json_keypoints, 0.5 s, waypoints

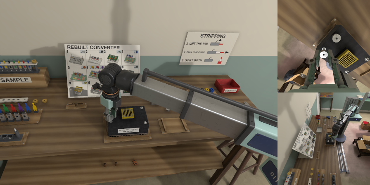R 722 -415 124, 0 0 -100, -73 -68 0, 23. Base. Camera 742 155 753, -18 -74 -64, -98 15 9
{"arm": {"points": [722.3, -415.0, 243.9, 738.2, -400.6, 123.8, 706.4, -430.2, 123.9]}, "base": [0.0, 0.0, 0.000]}

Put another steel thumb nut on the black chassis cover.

{"arm": {"points": [722.1, -416.4, 226.2, 729.4, -410.0, 106.2, 714.8, -423.6, 106.3]}}
